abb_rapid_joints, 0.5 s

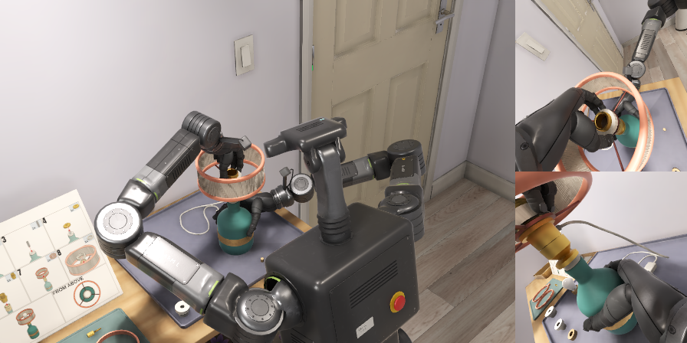R joints 89 57 -94 115 135 -7 16, 487 -36 835, -23 91 -34, 97 25 2, 96, tips 15 -9 123, 21 105 124, 4 98 126, -12 100 122, -28 105 102. L joints 124 24 -80 96 102 -69 13, 487 -41 1006, 1 0 -100, -45 90 0, 45, tips 15 -14 124, 24 -75 125, 6 -73 125, -10 -40 59, -21 -39 54. Torso joints 139. Base. Camera -535 694 1910, 63 -51 -58, -65 -76 -3
T_ROB_R: MoveAbsJ [88.7,57.3,-94.3,114.9,134.8,-7.0,16.2], vmax, fine, tool0;
T_ROB_R: g_MoveTo 96.0;
T_ROB_R: Set_thumb [15.1,-9.3,123.1];
T_ROB_R: Set_index [21.2,104.9,123.8];
T_ROB_R: Set_middle [4.4,98.5,125.6];
T_ROB_R: Set_ring [-12.4,100.5,121.8];
T_ROB_R: Set_little [-28.3,104.7,101.9];
T_ROB_L: MoveAbsJ [123.9,23.7,-80.1,95.6,102.4,-69.4,13.1], vmax, fine, tool0;
T_ROB_L: g_MoveTo 45.2;
T_ROB_L: Set_thumb [14.7,-13.7,124.4];
T_ROB_L: Set_index [23.5,-74.7,125.5];
T_ROB_L: Set_middle [5.9,-73.0,125.2];
T_ROB_L: Set_ring [-9.5,-40.2,59.3];
T_ROB_L: Set_little [-20.9,-39.5,53.9];
Set_torso [139.4];
Set_base [0.0,0.0,0.0];

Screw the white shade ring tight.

T_ROB_R: MoveAbsJ [89.5,57.1,-95.1,115.0,134.8,-7.1,16.8], vmax, fine, tool0;
T_ROB_R: g_MoveTo 81.1;
T_ROB_R: Set_thumb [14.4,-5.8,123.6];
T_ROB_R: Set_index [21.0,100.4,125.1];
T_ROB_R: Set_middle [4.4,91.3,125.9];
T_ROB_R: Set_ring [-12.5,97.6,122.3];
T_ROB_R: Set_little [-28.3,105.1,102.4];
T_ROB_L: MoveAbsJ [114.0,14.4,-68.7,74.5,120.3,-88.7,-42.3], vmax, fine, tool0;
T_ROB_L: g_MoveTo 31.3;
T_ROB_L: Set_thumb [14.3,-14.6,124.4];
T_ROB_L: Set_index [23.5,-73.5,125.5];
T_ROB_L: Set_middle [5.9,-71.9,125.0];
T_ROB_L: Set_ring [-9.5,-41.1,58.5];
T_ROB_L: Set_little [-21.0,-40.5,52.6];
Set_base [-0.1,0.1,0.0];
